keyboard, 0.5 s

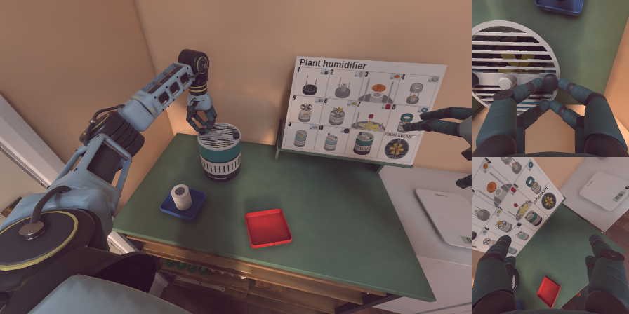R 393 230 263, 24 77 59, 52 41 -75, 112, tips 19 -66 131, 19 66 131, -19 66 131, -19 -66 131. L -121 399 580, 1 100 0, -98 1 19, 19, tips 18 18 130, 19 -18 131, -19 -7 127, -19 6 127. Base. Head 32 44. Camera 1415, 0 69 72, 100 0 0

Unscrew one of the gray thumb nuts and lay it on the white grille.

L> a10 f1 s2 q31 x15
